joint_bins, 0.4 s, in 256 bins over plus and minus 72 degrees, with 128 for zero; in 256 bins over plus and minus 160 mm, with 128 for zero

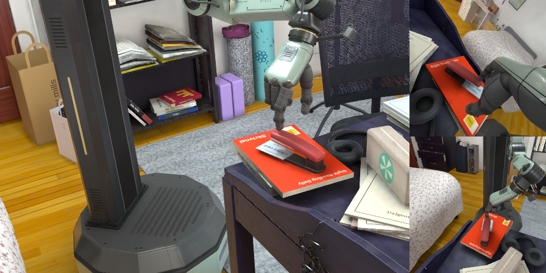R joints 24 40 59 -39 -98 87, 621 -405 867, 0 0 -100, -44 -90 0, 52, tips 20 7 149, 19 105 150, 8 52 89, -13 49 80. Torso joints 654. Camera 834 -1582 1438, -31 84 -46, 95 30 -9

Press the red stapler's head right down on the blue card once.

128 129 120 129 134 133 115 128 128 128 128 128 128 128 128 128 128 128 128 128
